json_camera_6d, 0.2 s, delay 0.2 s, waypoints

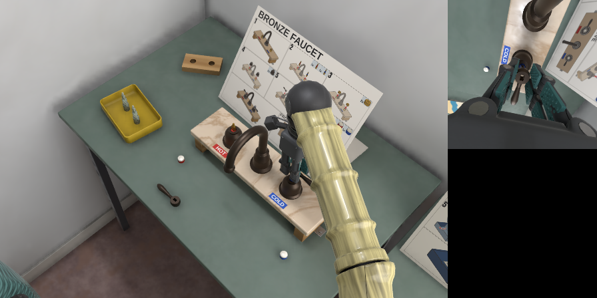R 165 42 1124, 1 57 82, 73 -57 38, 23. Camera 1129, -1 -57 -82
{"arm": {"position": [0.165, 0.042, 1.124], "rotation": [-0.686, -0.595, 0.419, 0.728, -0.571, 0.380], "gripper": 0.023}}

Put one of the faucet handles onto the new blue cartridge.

{"arm": {"position": [0.164, 0.046, 1.129], "rotation": [-0.677, -0.602, 0.422, 0.735, -0.566, 0.372], "gripper": 0.014}}
